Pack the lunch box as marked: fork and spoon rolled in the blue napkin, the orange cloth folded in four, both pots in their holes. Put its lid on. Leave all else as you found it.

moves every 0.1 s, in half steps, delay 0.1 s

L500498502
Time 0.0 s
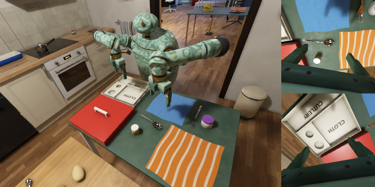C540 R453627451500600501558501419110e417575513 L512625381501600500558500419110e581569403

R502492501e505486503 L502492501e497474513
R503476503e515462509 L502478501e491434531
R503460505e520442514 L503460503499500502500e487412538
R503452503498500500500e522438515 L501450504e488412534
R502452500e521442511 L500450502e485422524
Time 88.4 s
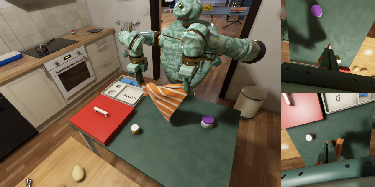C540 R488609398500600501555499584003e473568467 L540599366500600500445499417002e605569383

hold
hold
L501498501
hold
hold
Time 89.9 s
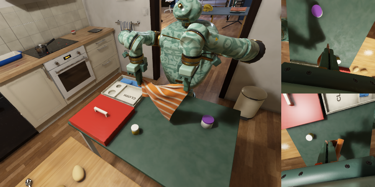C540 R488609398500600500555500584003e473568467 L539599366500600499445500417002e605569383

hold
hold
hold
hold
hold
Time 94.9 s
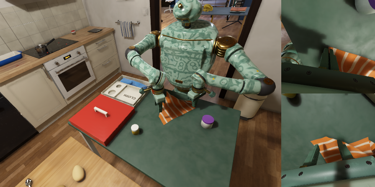C540 R511655389501600500468500595052e481593455 L570667406500600500415500448002e638617383

R495516462499478501500
R499508487496492501503
hold
hold
hold
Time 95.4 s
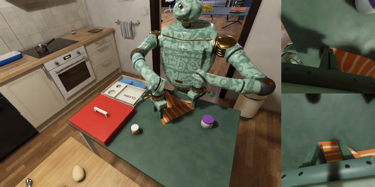C540 R510657384500600499458501591055e486594453 L570667407500600500415500448002e638617383

hold
hold
R518520499503494500497
R535540500503488500500
R537548499500490500500
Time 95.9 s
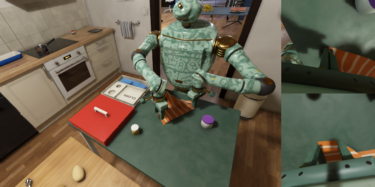C540 R514662384500600501454500589052e489597451 L570667407500600500415500448002e638617383

R525546501500492500500
R513528502
R504508502
hold
hold
R500502500
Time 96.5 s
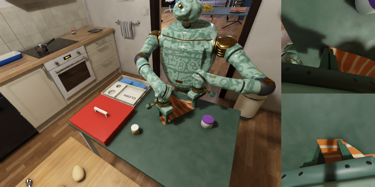C540 R517668384500600501451500587052e492601450 L570667406500600500415500448002e638617383

R500512500499500501500
R501520501
R501518501
R501512501
hold
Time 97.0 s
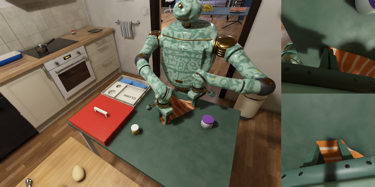C540 R517671384500600500451500587051e492602450 L570667407500600500415500448002e638617383

R501508501500500500490
R500508503499500499490
R498506504499500499490
R497506506500500500490
R497506506500500500490
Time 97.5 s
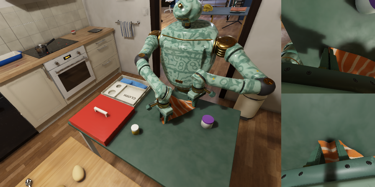C540 R517671384500600500451500587032e491602451 L570667407500600500415500448002e638617383

R495506507499500499490
R495506507499500499490
R497506508500500500490
R497506508500500500493
R497506506500500500494
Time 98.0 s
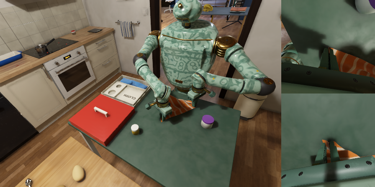C540 R516671386500600500451500587005e488602452 L570667407500600500415500448002e638617383

R498508504
hold
R497506503
hold
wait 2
R491478505500510500500 L496470496498510504500
